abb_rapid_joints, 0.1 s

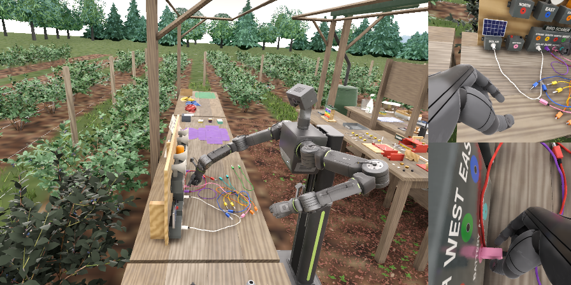R joints 63 18 -78 58 43 -69 172, 681 -130 852, 65 37 -67, -22 -75 -63, 11, tips 5 23 104, 12 56 106, 5 38 54, -8 35 49, -19 34 45. L joints 75 127 -99 126 141 -43 -10, 270 377 1021, -5 -75 -66, -98 -9 18, 12, tips 12 -22 104, 13 -56 105, 5 -37 62, -8 -34 55, -18 -32 50. Torso joints 761. Base. Camera 652 1443 1739, -7 -93 -35, -100 6 5
T_ROB_R: MoveAbsJ [63.2,17.9,-78.0,58.2,43.2,-68.8,172.2], vmax, fine, tool0;
T_ROB_R: g_MoveTo 11.2;
T_ROB_R: Set_thumb [5.4,23.0,103.6];
T_ROB_R: Set_index [12.5,55.8,105.8];
T_ROB_R: Set_middle [5.4,37.8,54.0];
T_ROB_R: Set_ring [-8.2,34.5,49.0];
T_ROB_R: Set_little [-18.7,34.2,44.7];
T_ROB_L: MoveAbsJ [74.5,127.2,-98.6,125.7,141.0,-42.5,-9.8], vmax, fine, tool0;
T_ROB_L: g_MoveTo 11.9;
T_ROB_L: Set_thumb [12.1,-22.1,104.4];
T_ROB_L: Set_index [12.8,-56.5,105.3];
T_ROB_L: Set_middle [5.0,-36.8,61.9];
T_ROB_L: Set_ring [-8.0,-34.0,55.3];
T_ROB_L: Set_little [-17.6,-32.3,50.2];
Set_torso [760.6];
Set_base [0.0,0.0,0.0];

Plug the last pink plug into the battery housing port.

T_ROB_R: MoveAbsJ [63.2,18.1,-78.0,58.5,43.3,-68.8,172.2], vmax, fine, tool0;
T_ROB_R: g_MoveTo 11.8;
T_ROB_R: Set_thumb [11.9,22.2,104.5];
T_ROB_R: Set_index [12.6,56.5,105.6];
T_ROB_R: Set_middle [5.4,35.7,59.7];
T_ROB_R: Set_ring [-8.3,34.1,51.2];
T_ROB_R: Set_little [-17.7,33.6,48.0];
T_ROB_L: g_MoveTo 12.3;
T_ROB_L: Set_thumb [11.9,-22.0,104.5];
T_ROB_L: Set_index [12.7,-56.1,105.2];
T_ROB_L: Set_middle [4.7,-37.0,61.4];
T_ROB_L: Set_little [-17.4,-32.3,50.4];
